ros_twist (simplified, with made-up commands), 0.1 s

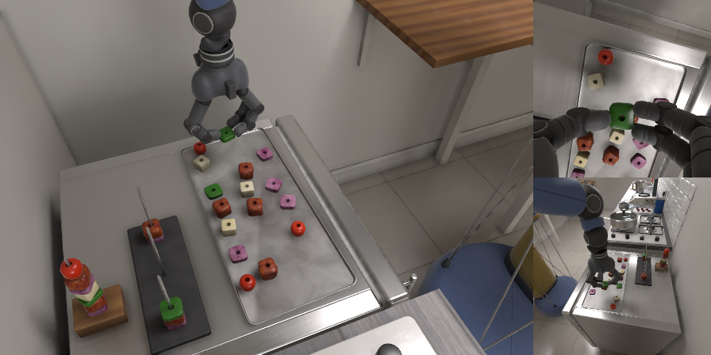R 852 -298 952, 0 0 -100, -97 -24 0, 25, tips 0 -25 159, 15 22 160, -15 23 160. Camera 971 362 1548, -20 -64 -74, -95 31 -1

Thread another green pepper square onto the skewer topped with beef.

twist: {linear: {x: 0.159, y: 0.133, z: 0.097}, angular: {x: -0.02, y: -0.03, z: -0.19}}
gripper: {position: 0.010}
thumb: {thumb_x: 0.000, thumb_y: 0.000, thumb_z: 0.000}
index: {index_x: 0.000, index_y: 0.000, index_z: 0.000}
middle: {middle_x: 0.000, middle_y: 0.000, middle_z: 0.000}
